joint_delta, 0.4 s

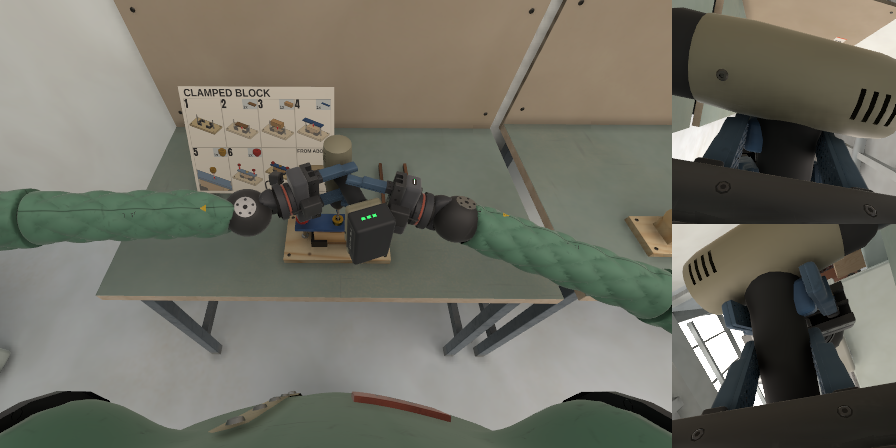R joints 27 55 -57 132 -23 12 -2, 524 -27 1065, 22 97 12, -18 17 -97, 42. L joints 61 52 -93 133 -56 -18 -155, 564 -28 1056, 40 -92 1, 0 1 100, 53. Torso joints 765. Base. Head 0 54. Camera 128 -1 1514, 58 0 -81, 0 -100 0

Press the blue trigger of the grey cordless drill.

R512501488497495490503495 L506499490495506502493494 B500500500 E500500
